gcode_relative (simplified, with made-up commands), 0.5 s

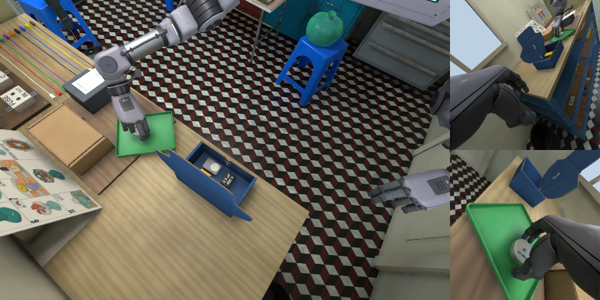R 501 -555 832, 19 -9 -98, 42 91 0, 65, tips 15 7 125, 24 87 125, 5 87 125, -11 40 66, -27 38 59. L 420 201 973, 16 -19 -97, -62 74 -25, 45, tips 15 -17 124, 23 -77 125, 5 -77 125, -11 -40 66, -27 -38 59. Base. Camera 750 -130 1506, -42 -15 -89, -45 89 6

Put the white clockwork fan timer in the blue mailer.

T1 G91 G1 X0.0 Y0.0 Z0.0 A0.0 B0.0 C0.0 S48.6
T1 M100 (thumb) 0.0 6.9 0.0
T1 M100 (index) -0.3 -5.8 -0.1
T1 M100 (middle) 0.0 -8.4 0.0
T2 G91 G1 X0.0 Y0.0 Z0.0 A0.0 B0.0 C0.0 S45.0
